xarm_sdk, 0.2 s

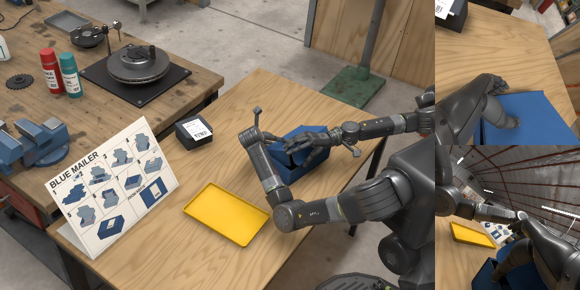R 428 135 933, 16 75 -64, 14 63 77, 96, tips 16 -14 122, 21 106 124, 4 106 125, -12 107 122, -28 103 103. L 572 114 899, -19 -88 -44, -83 -10 56, 72, tips 16 -2 124, 21 -89 126, 4 -89 125, -12 -90 121, -27 -91 109. Base. Camera -438 1005 2093, 63 -39 -68, -52 -85 0
right.set_servo_cartesian([428.1, 134.6, 932.8, 130.0, -0.1, 167.6])
right.set_gripper_position(850)
right.move_thumb(16.0, -14.1, 121.7)
right.move_index(21.3, 105.9, 124.2)
right.move_middle(3.9, 106.0, 125.3)
right.move_ring(-12.5, 106.8, 121.8)
right.move_little(-27.5, 103.2, 102.8)
left.set_servo_cartesian([572.3, 114.3, 899.0, 128.4, -44.8, -41.6])
left.set_gripper_position(635)
left.move_thumb(16.0, -2.4, 124.2)
left.move_index(20.8, -88.9, 125.6)
left.move_middle(3.8, -89.3, 125.0)
left.move_ring(-12.3, -89.7, 121.5)
left.move_little(-26.9, -90.8, 108.6)
base.move(0.0, 0.0, 0.0)

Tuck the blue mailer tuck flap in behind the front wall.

right.set_servo_cartesian([443.5, 135.9, 938.2, 130.1, 0.0, 164.5])
right.move_thumb(10.9, -15.7, 120.6)
right.move_middle(3.9, 106.2, 125.3)
right.move_ring(-12.4, 106.0, 121.6)
right.move_little(-27.8, 104.4, 101.7)
left.set_servo_cartesian([573.7, 115.0, 897.9, 126.8, -44.2, -39.4])
left.set_gripper_position(604)
left.move_thumb(12.2, -5.8, 124.3)
left.move_index(20.7, -88.3, 125.6)
left.move_middle(3.9, -89.2, 125.0)
left.move_ring(-11.8, -88.8, 121.5)
left.move_little(-26.8, -90.0, 108.8)
